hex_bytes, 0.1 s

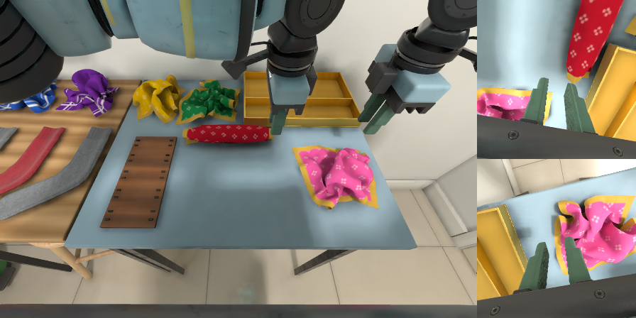R 252 273 283, -1 100 2, 0 2 -100, 22. L 74 282 290, 0 100 2, 0 -2 100, 22. Base. Head 0 54. Camera 371, 0 81 58, 100 0 0

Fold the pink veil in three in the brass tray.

8268067F9800800800CCD7D47F3805800800800CC8800800800800800
